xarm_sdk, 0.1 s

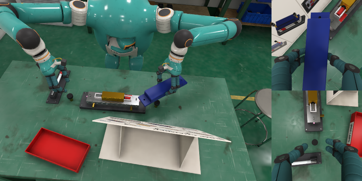R 512 -213 127, 10 31 -95, 99 -1 10, 47, tips 0 -33 145, 12 32 147, -12 32 147. L 476 235 122, 27 -14 -95, -79 -60 -14, 50, tips 0 34 145, 12 -34 146, -12 -33 147. Base. Camera 971 96 757, -59 1 -81, -6 100 6
right.set_servo_cartesian([511.5, -213.5, 127.0, 173.8, -18.0, 91.1])
right.set_gripper_position(319)
right.move_thumb(0.0, -32.7, 145.5)
right.move_index(11.5, 31.7, 146.7)
right.move_middle(-11.5, 31.8, 146.9)
left.set_servo_cartesian([476.2, 234.6, 121.5, -171.6, -15.8, -55.2])
left.set_gripper_position(339)
left.move_thumb(0.0, 33.7, 145.2)
left.move_index(11.5, -33.9, 146.5)
left.move_middle(-11.5, -33.4, 146.6)
base.move(0.0, 0.0, 0.0)

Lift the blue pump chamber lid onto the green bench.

right.set_servo_cartesian([511.3, -204.0, 127.0, 173.8, -18.0, 91.1])
right.move_thumb(0.0, -32.9, 145.5)
right.move_index(11.5, 31.8, 146.7)
right.move_middle(-11.5, 32.5, 146.9)
left.set_servo_cartesian([468.9, 285.1, 121.6, -171.0, -16.1, -47.6])
left.set_gripper_position(241)
left.move_thumb(0.0, 6.8, 136.5)
left.move_index(11.5, -12.3, 141.4)
left.move_middle(-11.5, -11.0, 141.4)
base.move(0.0, -0.2, 0.0)
